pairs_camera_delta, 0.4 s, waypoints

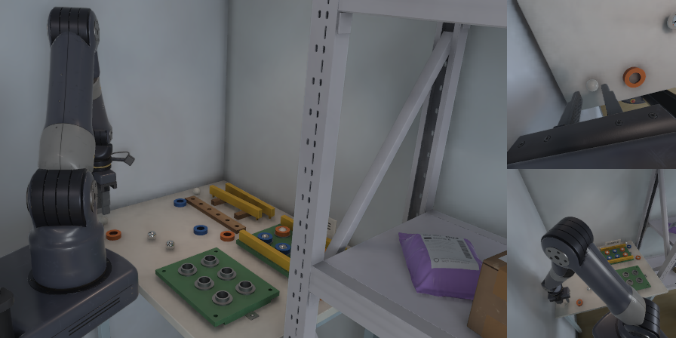R -435 110 1402, -5 93 36, 65 30 -70, 37. Base. Camera 1481, 5 -93 -36

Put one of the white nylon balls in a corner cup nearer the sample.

position x=-4 y=+34 z=+11 | base forward=+0 left=+0 turn_left=+0.0
